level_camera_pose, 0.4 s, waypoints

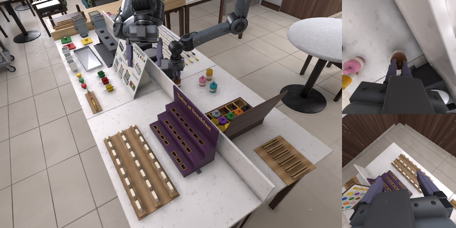R -120 415 633, -5 76 -64, -100 0 8, 94. L -14 835 1092, 0 100 0, -96 0 27, 16. Base. Camera 922, -5 73 68, 100 6 0
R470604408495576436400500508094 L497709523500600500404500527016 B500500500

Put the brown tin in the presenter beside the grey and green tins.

L507694512500600500401500515000
